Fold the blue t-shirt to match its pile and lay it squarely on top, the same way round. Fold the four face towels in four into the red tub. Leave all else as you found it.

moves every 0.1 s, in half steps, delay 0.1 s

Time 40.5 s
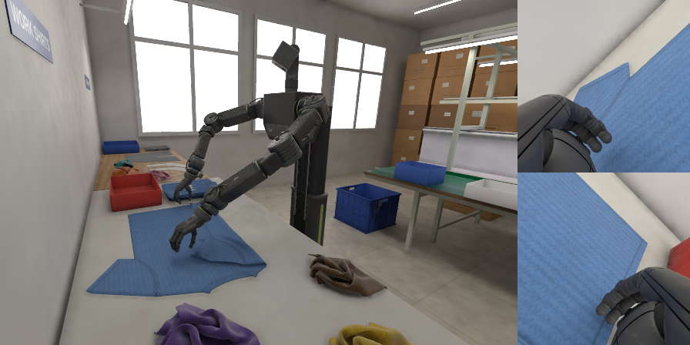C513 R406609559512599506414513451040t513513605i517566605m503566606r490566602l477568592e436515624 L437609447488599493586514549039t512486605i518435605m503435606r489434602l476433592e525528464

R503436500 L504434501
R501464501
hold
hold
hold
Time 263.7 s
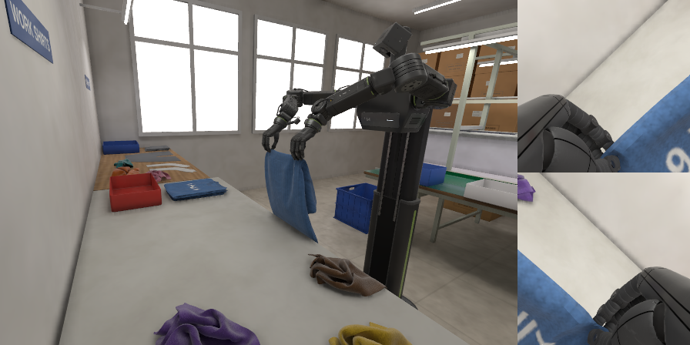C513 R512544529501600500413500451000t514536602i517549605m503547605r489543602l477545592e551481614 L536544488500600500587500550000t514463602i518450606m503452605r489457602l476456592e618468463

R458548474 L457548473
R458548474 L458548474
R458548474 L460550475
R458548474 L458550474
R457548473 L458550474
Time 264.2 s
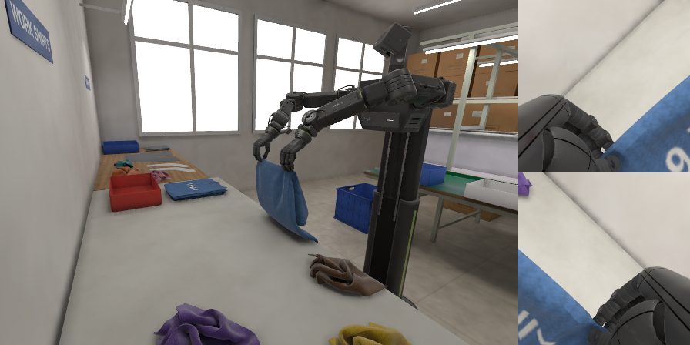C513 R504553525500600500413500451000t514536602i517549605m503547605r489543602l477545592e551486604 L528553483500600500587500550000t514463602i518450606m503452605r489457602l476456592e614479468

R460546475 L460546475
R471532484 L473532482
hold
R497502497
L504498501
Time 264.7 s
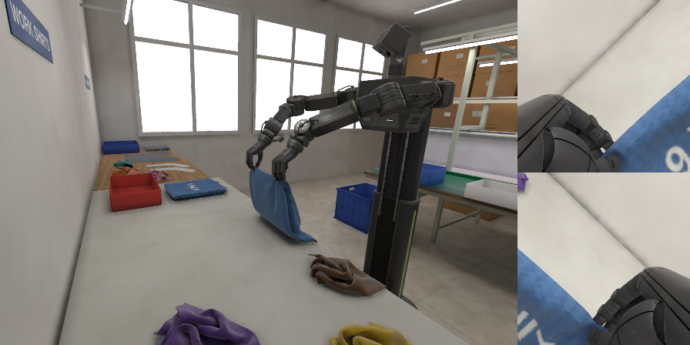C513 R498559521500600500413500451000t514536602i517549605m503547605r489543602l477545592e551490597 L522559480500600500587500550000t514463602i518450606m503452605r489457602l476456592e611486473

hold
hold
hold
hold
hold
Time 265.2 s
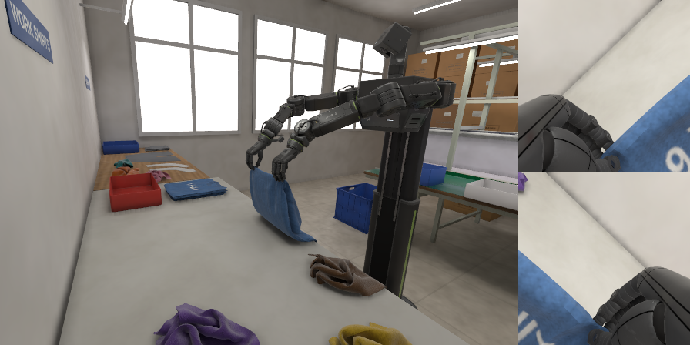C513 R498559521500600500413500451000t514536602i517549605m503547605r489543602l477545592e551490597 L522559480500600500587500550000t514463602i518450606m503452605r489457602l476456592e611486473

hold
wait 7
R506498500
L506498500 B501500500
R507498501 L508498500
R510498501 L510498501 B503499500
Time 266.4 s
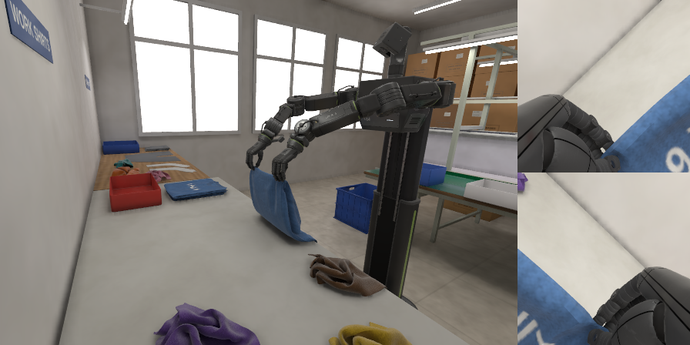C513 R498559521500600500413500451000t514536602i517549605m503547605r489543602l477545592e551490597 L522559480500600500587500550000t514463602i518450606m503452605r489457602l476456592e611486473

R511498503 L513498501 B504499500
R514498503 L514498503 B504498500
R514498503 L514498503 B504498500
R518496504 L518498504 B506498500
R520496505 L521496504 B507498500
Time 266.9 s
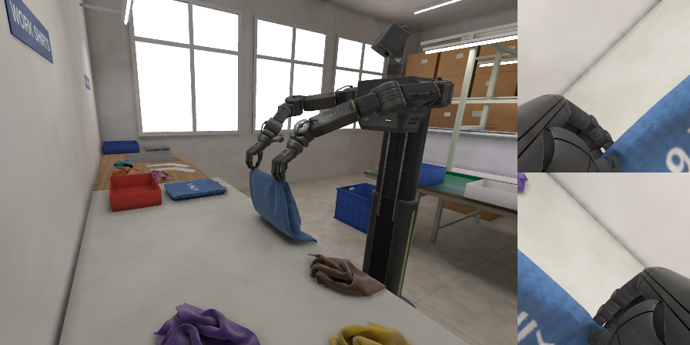C513 R498559521500600500413500451000t514536602i517549605m503547605r489543602l477545592e548490598 L522559480500600500587500550000t514463602i518450606m503452605r489457602l476456592e610485471

R521498504 L523498502 B508498500
R524500504 L524498504 B508498500
R527498504e499494504 L526498505e505488489 B509498500
R528498505 L528498505 B509497500
R530496506 L531498505 B510496500
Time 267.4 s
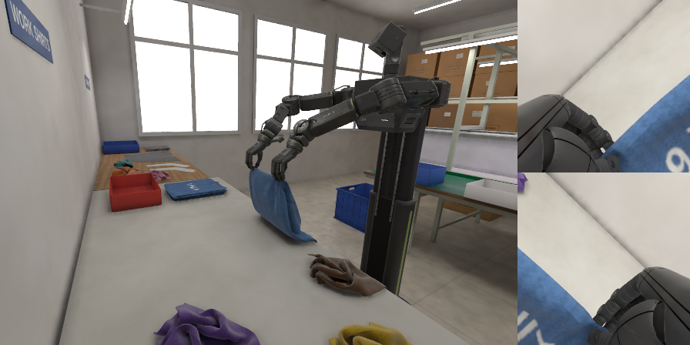C513 R497559521500600500413500451000t514536602i517549605m503547605r489543602l477545592e544489600 L522559479499600500587500550000t514463602i518450606m503452605r489457602l476456592e607482466

R531498508 L533498506 B511496500
R533498506 L531498508 B512497500
R534498508 L534500508 B512497500
R535498506 L535500506 B513496500
R538498506 L540498508 B514495500
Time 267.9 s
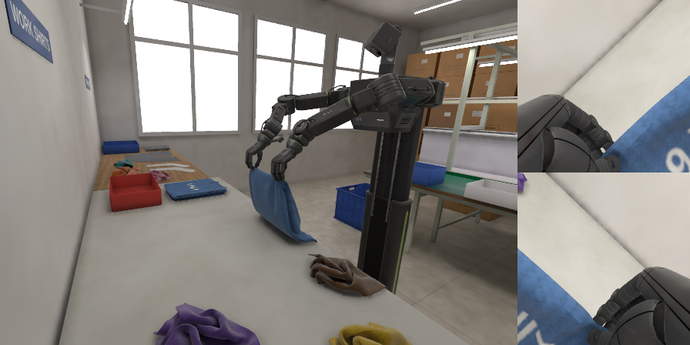C513 R497559521500600500413499451000t514536602i517549605m503547605r489543602l477545592e538489602 L521559479499600500587501550000t514463602i518450606m503452605r489457602l476456592e603480461

R538498509 L540498508 B514496500
R538498509 L538498509e512486484 B514496500
R541498509 L543498508 B515495500
R545498508 L544498509 B516495500
R544500509 L544498509 B516495500
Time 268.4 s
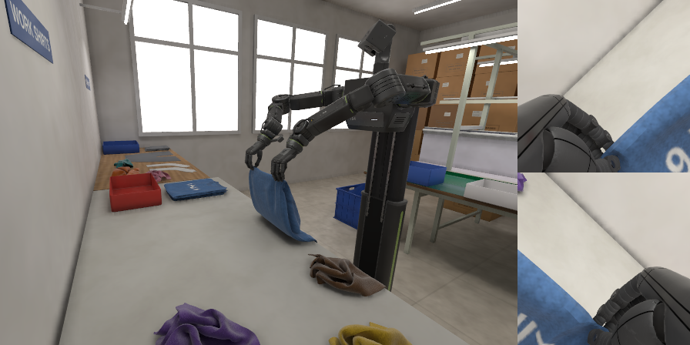C513 R497559521500600499413499451000t514536602i517549605m503547605r489543602l477545592e530489603 L521559480499600500587501550000t514463602i518450606m503452605r489457602l476456592e598478455

R544500509 L544498509 B516495500
R545498508e500498508 L544498509 B516495500
R545498510e500496508 L545498510 B516495500
R547496512 L547498509 B517495500
R547498512 L548498510 B517495500
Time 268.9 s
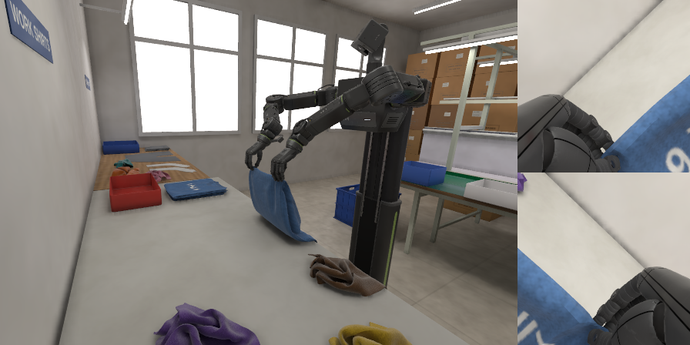C513 R497559521500600499413499451000t514536602i517549605m503547605r489543602l477545592e522489604 L521559480499600500587501550000t514463602i518450606m503452605r489457602l476456592e593477449

R547498509e502506504 L547500509e514492486 B517495500
R547500509e502504504 L547500509e514492488 B517494500
R548498510 L548498510e512494487 B518494500
R547498512 L547498512e514494488 B518495500
R548498510 L548498510 B518495500
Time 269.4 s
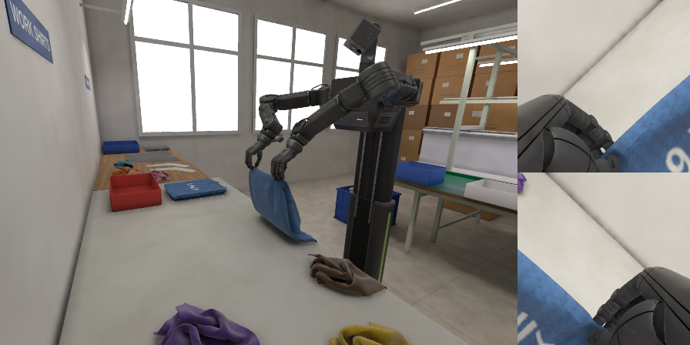C513 R497559521500600499413499451000t514536602i517549605m503547605r489543602l477545592e513489604 L521559480499600500587501550000t514463602i518450606m503452605r489457602l476456592e587475444

R548500510 L550500509 B517495500
R550496509 L548496510 B517494500
R548498510 L548498510 B517495500
R548498510 L547500512 B517495500
R545500510 L545500510 B517495500
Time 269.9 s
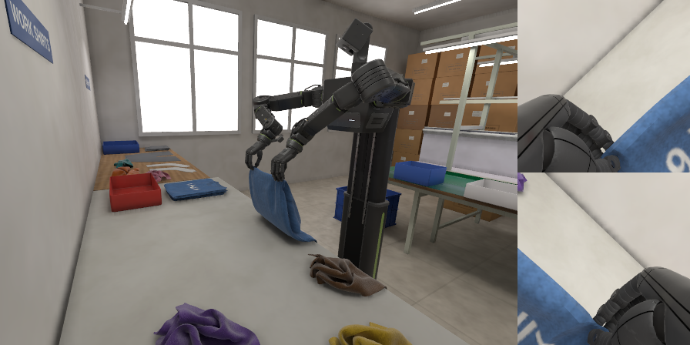C513 R497559521500600499413499451000t514536602i517549605m503547605r489543602l477545592e504491604 L521559479499600500587501550000t514463602i518450606m503452605r489457602l476456592e581475439

R544500509e501502496 L544500509 B516495500
R544498509 L544500509 B516495500
R544498509 L544498509 B516495500
R544498509 L544498509 B516495500
R541498509 L541498509e510500493 B515495500
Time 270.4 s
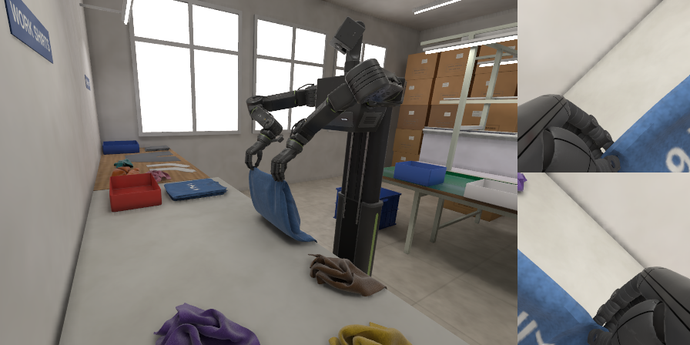C513 R497559521500600499413500451000t514536602i517549605m503547605r489543602l477545592e496492602 L521559479499600500587500550000t514463602i518450606m503452605r489457602l476456592e575476435

R541498509 L541500509e506500497 B514495500
R538498509 L538500509 B514496500
R538498509 L538498509 B514496500
R537500508 L537498508 B513496500
R535500506e498502490 L535498506 B512496500
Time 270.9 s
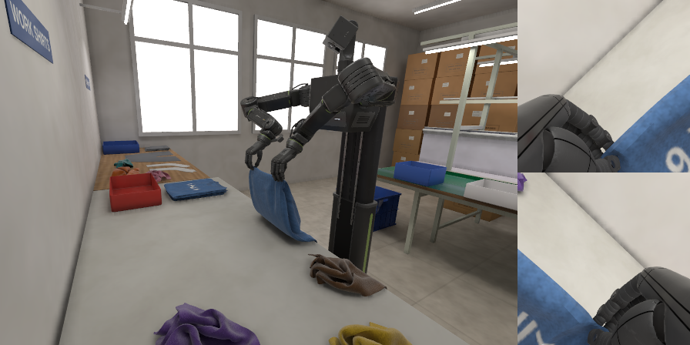C513 R497559521500600500413500451000t514536602i517549605m503547605r489543602l477545592e489494600 L521559479500600500587500550000t514463602i518450606m503452605r489457602l476456592e570476432

R534498508e497494486 L534498508 B512497500
R534498508e494484480 L533498509500502500500 B511497500
R531498505e491476475 L530500506 B510497500
R528498505e491472472 L528500505 B510497500
R526498505e491468469 L526500505 B509497500
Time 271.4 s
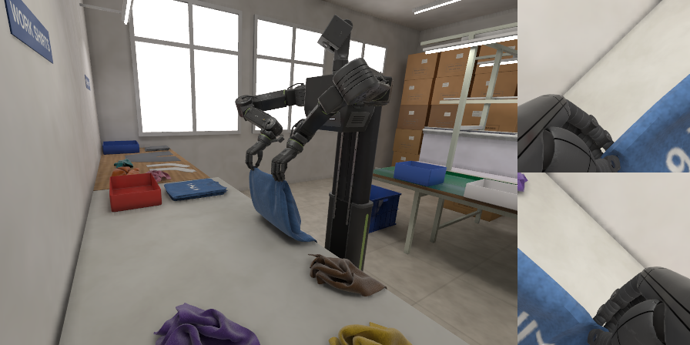C513 R498559521500600499413499451000t514536602i517549605m503547605r489543602l477545592e482491595 L522559479500600500587500549000t514463602i518450606m503452605r489457602l476456592e565477429

R524498507e492468470 L523498505 B508497500
R523500505e492468470 L523498505 B507497500
R521498507e495470470 L521498507 B507498500
R517498505e497472472 L520498505 B506498500
R516498504e497474475 L516500504 B505499500
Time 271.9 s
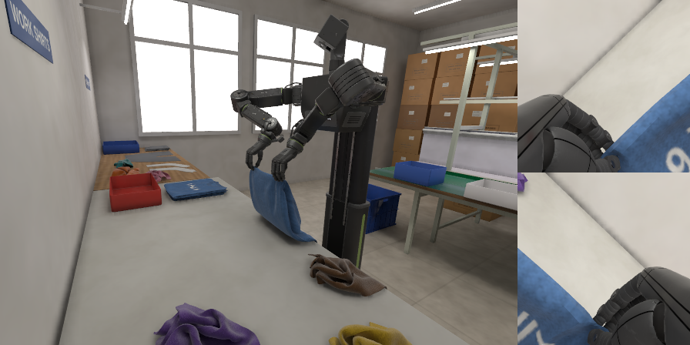C513 R498559521500600499413499451000t514536602i517549605m503547605r489543602l477545592e477485588 L522559479500600500587500549000t514463602i518450606m503452605r489457602l476456592e562478428

R514500503e498484479 L514500503 B505499500
R511498503e500484480 L513500504
R509498503 L510498501 B503499500
R509498503 L509498503
hold
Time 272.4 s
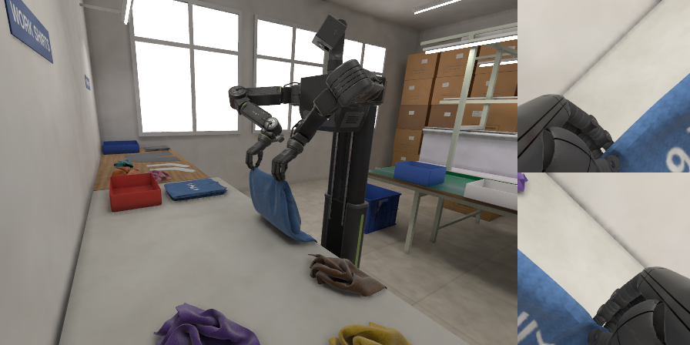C513 R498559521500600500413500451000t514536602i517549605m503547605r489543602l477545592e475482585 L522559479500600500587500549000t514463602i518450606m503452605r489457602l476456592e561478427

hold
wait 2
R501498501
hold
R501498501
hold
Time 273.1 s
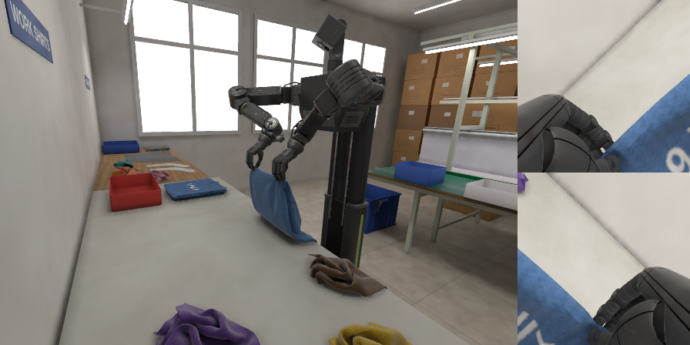C513 R498559521500600500413500451000t514536602i517549605m503547605r489543602l477545592e475482585 L522559479500600500587500549000t514463602i518450606m503452605r489457602l476456592e561478427

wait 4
R479522491 L480522489
R456544480 L457544478
R437562470 L439562469
R431566465e502524483 L434566465e485528513
R433568463e504526473 L433568463
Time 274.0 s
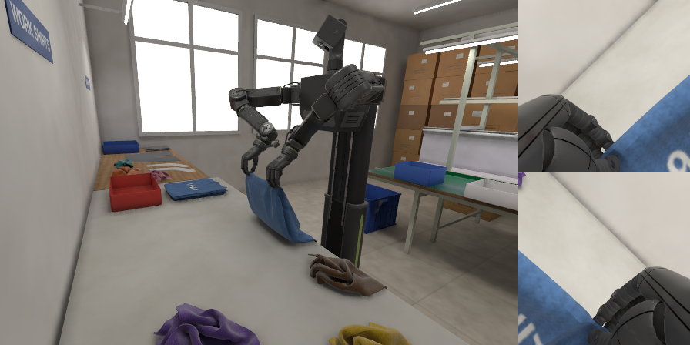C513 R490568517500600500413500451000t514536602i517549605m503547605r489543602l477545592e475486584 L514568475500600500587500549000t514463602i518450606m503452605r489457602l476456592e560482428

R434568462e505530472 L436570463e488542513
R436570463e508548480 L436570463e500562508
R436570463e511556483 L438570463e509576508
R434572465 L437572462e503572514
R434572465 L437572462e491560524
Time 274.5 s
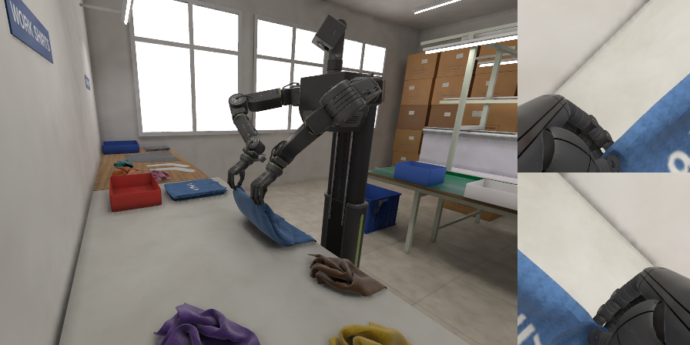C513 R476582509500600500413500451000t514536602i517549605m503547605r489543602l477545592e476494579 L500582468500600500587500549000t514463602i518450606m503452605r489457602l476456592e559494431

R436572463 L437572462e481552532
R438566466 L440568464e473544537
R457548475 L456548474e481532529
R477524486
hold
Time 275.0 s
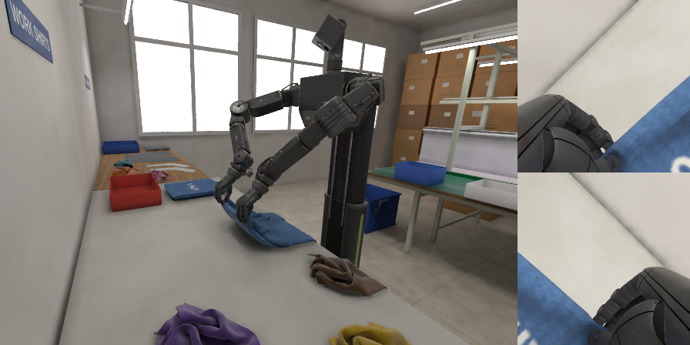C513 R465595503500600500413500451000t514536602i517549605m503547605r489543602l477545592e479501572 L489595461500600500587500549000t514463602i518450606m503452605r489457602l476456592e555501436

hold
hold
hold
hold
hold
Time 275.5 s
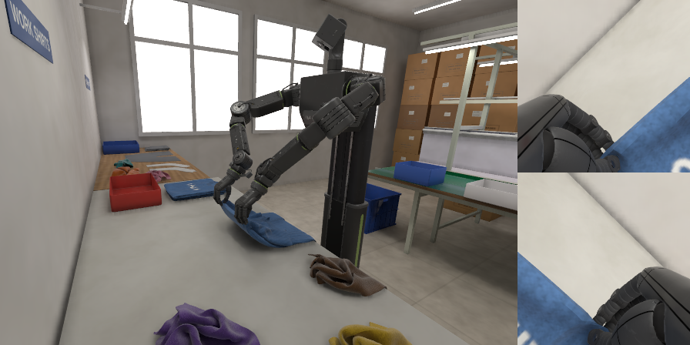C513 R465595503500600500413500451000t514536602i517549605m503547605r489543602l477545592e479502572 L489595461500600500587500549000t514463602i518450606m503452605r489457602l476456592e555502437

R499500501 L501500501
L501500501
R500500503
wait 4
R501498501 L501498501
Re499502499 Le497502500
Re497504500 Le497504497
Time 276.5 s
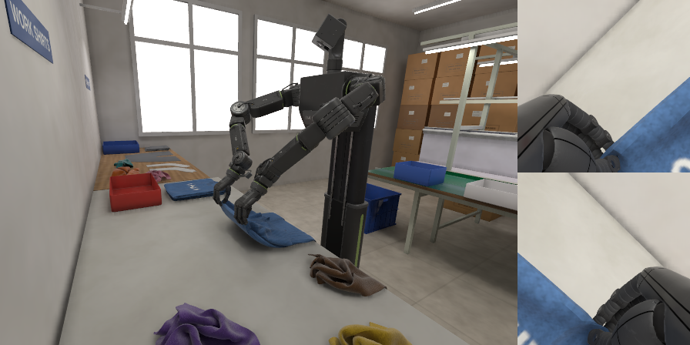C513 R464595503500600500413500451000t514536602i517549605m503547605r489543602l477545592e479502572 L489595461500600500587500549000t514463602i518450606m503452605r489457602l476456592e555502437

R501496501e494506503 Le498506496
Re493508504 Le500508492
Re492512506 Le501510490
Re490514507 L501496501e501514487
Re490516510 Le503516486
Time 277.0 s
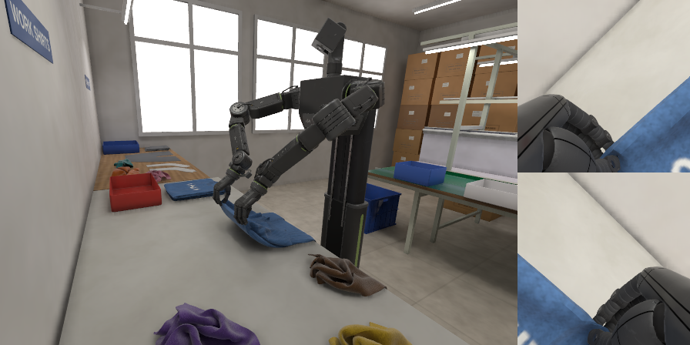C513 R464595503500600500413500451000t514536602i517549605m503547605r489543602l477545592e478504574 L489595461500600500587500549000t514463602i518450606m503452605r489457602l476456592e556504435

Re490518510 Le504516487
Re492518509 Le504518487
Re493518510 Le504518487
Re493520510 Le505520489
Re495520509 Le504518490
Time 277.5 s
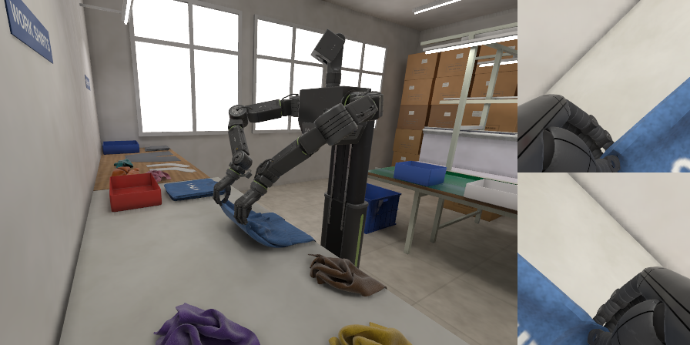C513 R464595503500600500413500451000t514536602i517549605m503547605r489543602l477545592e476507576 L489595461500600500587500549000t514463602i518450606m503452605r489457602l476456592e557507432

Re495518509 Le504518490
Re495520509 Le505518491
R501500501e496518507 Le504518493
Re497516506 L503500500e503516494
Le504516496
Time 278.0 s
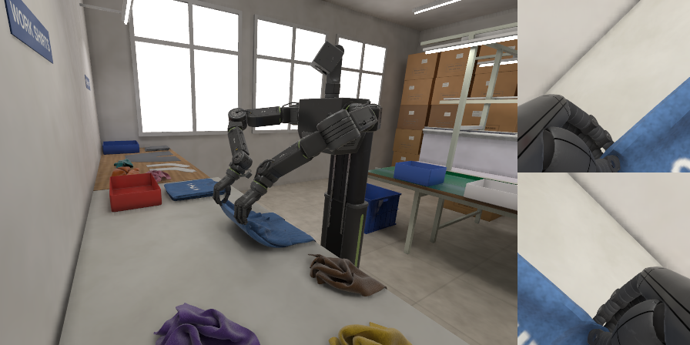C513 R464595503500600500413500451000t514536602i517549605m503547605r489543602l477545592e475511579 L489595461499600500587500549000t514463602i518450606m503452605r489457602l476456592e558511430

R501500501e499510501 Le501510499
Re500510500
hold
hold
hold
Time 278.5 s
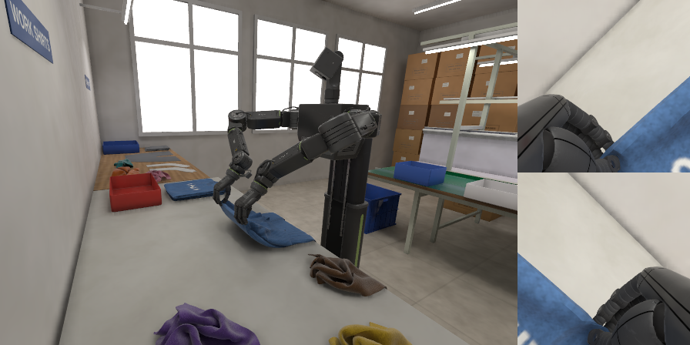C513 R464595503500600500413500451000t514536602i517549605m503547605r489543602l477545592e475512579 L489595461500600500587500549000t514463602i518450606m503452605r489457602l476456592e559512429

hold
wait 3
R484518488 L483520489500498500500
R467538477501500499500 L464540480
R450554469 L448554470
R446558467 L444558466
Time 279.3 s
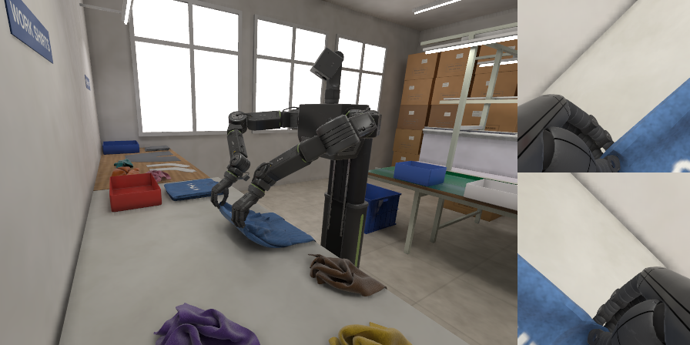C513 R460600500501600500413501451000t514536602i517549605m503547605r489543602l477545592e475515576 L484600459500600500587500550000t514463602i518450606m503452605r489457602l476456592e556515431

R444556469e512538453 L444554466500500500500
R446552470e513538449 L447552469
R448548470e516538449 L448548470
R450544471e517540450 L450546471
R453542474e520540453 L451540473
